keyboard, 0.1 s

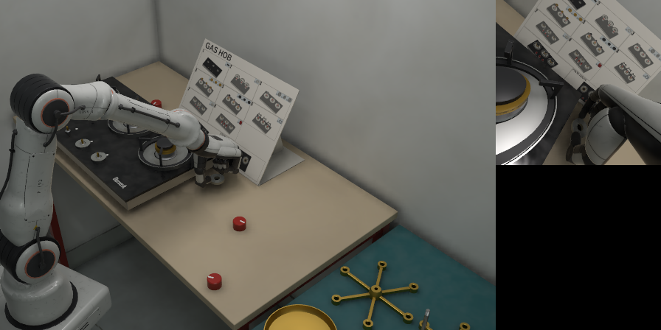R -92 1177 1465, 0 100 0, 69 0 73, 19, tips 24 39 155, 24 96 156, 9 62 93, -14 58 83, -30 58 75. Base. Camera 1187, 0 61 79, 100 0 0

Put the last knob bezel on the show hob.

> a2 r16 w1 x15
